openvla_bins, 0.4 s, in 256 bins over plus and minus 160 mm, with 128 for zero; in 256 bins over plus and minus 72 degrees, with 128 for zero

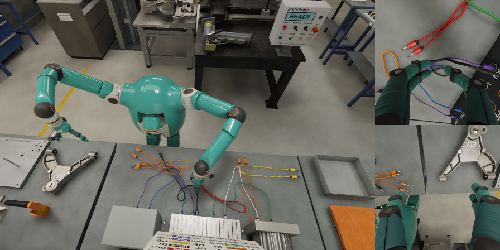R -621 75 977, 0 59 81, -100 -7 5, 126, tips 0 -75 146, 12 74 147, -12 74 147. L 44 342 1041, -10 60 80, 8 80 -59, 25, tips 0 22 145, 12 -21 147, -12 -21 147. Base. Camera 1972, 0 -60 -80

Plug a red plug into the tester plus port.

128 128 128 128 128 128 255 128 128 128 128 128 128 128 128 128 126 118 164 128 170 186 50 128 128 128 128 128 128 128 128 128 128 128 128
